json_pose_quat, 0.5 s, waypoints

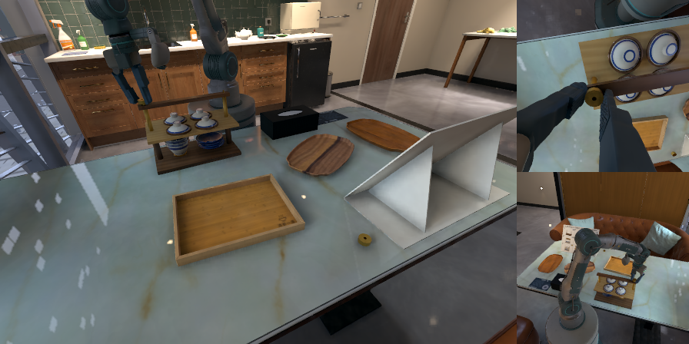R 211 -435 969, 7 7 -100, 72 68 10, 26. Base. Camera 988 -703 1187, -60 57 -56, 71 71 -3
{"arm": {"position": [0.211, -0.435, 0.969], "rotation": [0.018, 0.396, 0.917, 0.046], "gripper": 0.026}, "base": [0.000, 0.000, 0.000]}

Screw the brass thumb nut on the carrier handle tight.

{"arm": {"position": [0.213, -0.449, 0.967], "rotation": [0.040, 0.820, 0.570, 0.028], "gripper": 0.000}, "base": [0.000, -0.001, 0.000]}
